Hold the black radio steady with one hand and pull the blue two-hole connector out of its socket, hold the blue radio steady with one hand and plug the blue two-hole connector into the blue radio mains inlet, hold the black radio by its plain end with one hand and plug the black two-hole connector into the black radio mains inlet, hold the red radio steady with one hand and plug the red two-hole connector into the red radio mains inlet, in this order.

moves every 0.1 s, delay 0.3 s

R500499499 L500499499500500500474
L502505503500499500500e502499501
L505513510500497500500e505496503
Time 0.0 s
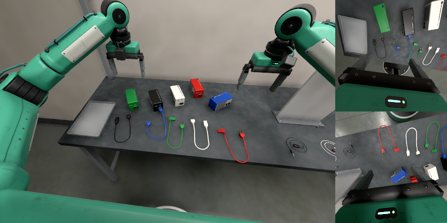C547 R579581352500600500400500509110e637564291 L455581378500600500600500491110e387565327

L508524518500494500500e506490504
L512533525500492500500e510487506
L514537529501491500500e517493509
L514538530501490499500e523505511
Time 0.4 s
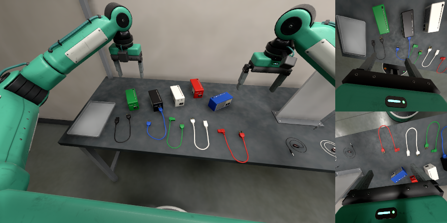C547 R579581352500600500400500509110e637564291 L457587382499600499600501496084e389563327

L514539530501490499500
L514540530501490500500
L515540530501490500500
L515539531501490499500
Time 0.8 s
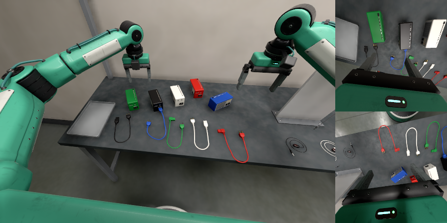C547 R579581352500600500400500509110e637565291 L462601394500600499600500508084e394562330

L515540531501491499500
L514537529501491500500
L512532523501492500500
L508523517501494500500
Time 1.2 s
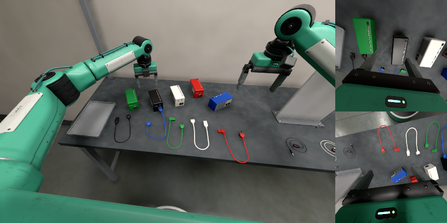C548 R579581352500600500400500509110e637564290 L468619407500600499597500523084e407569334

L504514510
L501505503501499500500
hold
hold
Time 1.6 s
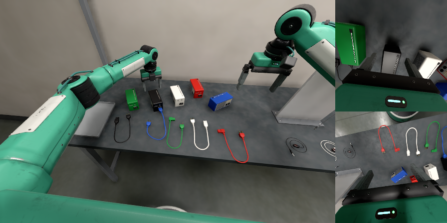C548 R579581352500600500400500509110e637564290 L472631417500600500595500533084e424574337

hold
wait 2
L500498498
hold
L499498498
